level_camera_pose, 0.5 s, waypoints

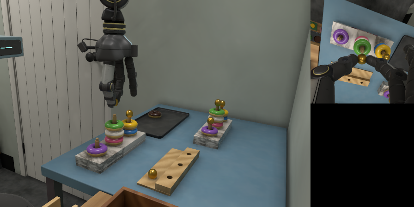R -108 194 697, 0 100 1, 20 -1 98, 15, tips 0 -21 175, 30 95 177, 0 18 178, -30 95 176. Camera 367, 1 28 96, 100 -5 0
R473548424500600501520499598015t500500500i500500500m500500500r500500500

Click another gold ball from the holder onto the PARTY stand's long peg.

R473555425500600501520499598001t500518493m500472487r500501500
